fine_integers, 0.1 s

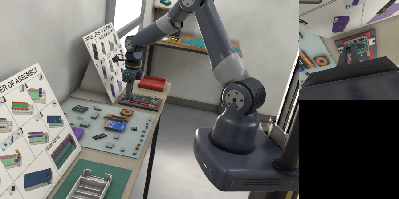R 369 -396 36, 1 0 -100, -35 -94 0, 14. Base. Camera 589 927 584, -21 -90 -39, -98 17 14
36919,-39567,3555,-30880,5598,-84,1421,0,0,0

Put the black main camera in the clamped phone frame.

36961,-39614,3402,-30884,5562,-78,971,-2,1,-1
